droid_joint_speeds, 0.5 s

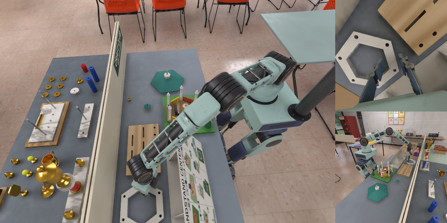R joints -33 68 -9 60 11 53 55, 597 301 805, -1 0 -100, -54 -84 0, 46. Torso joints 390. Base. Camera 522 497 1659, -6 -57 -82, -99 13 -2

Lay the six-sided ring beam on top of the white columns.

[0.01, 0.07, 0.01, -0.04, 0.00, -0.03, -0.01, 0.67, 0.000, 0.000, 0.000, 0.000]
